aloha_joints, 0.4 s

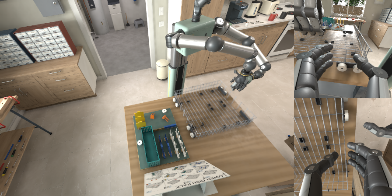R joints 105 -12 -119 65 -67 26 92, 564 88 167, 0 -1 -100, 23 97 -1, 21, tips 0 -20 145, 23 19 147, 0 19 147, -23 19 147. L joints 55 47 -76 63 -69 66 88, 495 182 124, -19 -97 -15, -98 19 -1, 48, tips 0 34 145, 23 -32 147, 0 -32 146, -23 -32 147. Torso joints 836. Base. Camera 965 -869 1014, -62 23 -75, 45 89 -10
[0.955, 0.824, -1.327, 1.108, -1.207, 1.156, 1.537, 0.38, 0.000, 0.034, 0.145, 0.023, -0.032, 0.147, 0.000, -0.032, 0.146, -0.023, -0.032, 0.147, 1.824, -0.202, -2.081, 1.134, -1.162, 0.453, 1.599, 0.17, 0.000, -0.020, 0.145, 0.023, 0.019, 0.147, 0.000, 0.019, 0.147, -0.023, 0.019, 0.147, 0.836, 0.000, 0.000, 0.000]

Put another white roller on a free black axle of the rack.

[0.943, 0.838, -1.293, 1.125, -1.210, 1.123, 1.564, 0.39, 0.000, 0.034, 0.145, 0.023, -0.032, 0.147, 0.000, -0.032, 0.146, -0.023, -0.032, 0.147, 1.831, -0.171, -2.070, 1.177, -1.162, 0.435, 1.607, 0.16, 0.000, -0.020, 0.144, 0.023, 0.019, 0.147, 0.000, 0.018, 0.147, -0.023, 0.019, 0.147, 0.836, 0.000, 0.000, 0.000]
